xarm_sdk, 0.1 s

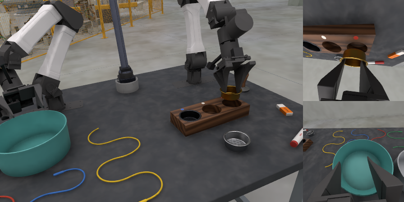R 289 -334 126, 80 34 -50, 41 -91 3, 75. L 356 280 84, 57 -10 -81, 16 99 -1, 43. Camera 916 -148 409, -85 24 -46, 30 95 -7
right.set_servo_cartesian([289.3, -334.1, 125.5, 176.6, -60.2, 26.9])
right.set_gripper_position(850)
left.set_servo_cartesian([356.4, 279.6, 83.8, -179.3, 35.6, 171.1])
left.set_gripper_position(486)

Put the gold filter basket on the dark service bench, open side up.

left.set_servo_cartesian([353.4, 269.2, 88.1, -179.4, 36.6, 169.0])
left.set_gripper_position(500)
